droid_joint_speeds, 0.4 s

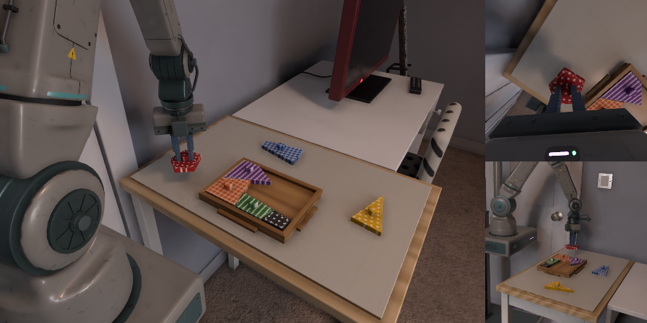R joints -10 26 8 127 -8 26 -14, 434 117 75, 1 0 -100, 63 -78 0, 18. Torso joints 481. Camera -45 -314 501, 71 40 -58, 49 -87 0

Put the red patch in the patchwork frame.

[0.04, -0.07, -0.38, 0.04, 0.36, 0.02, 0.79, 0.89, 0.000]
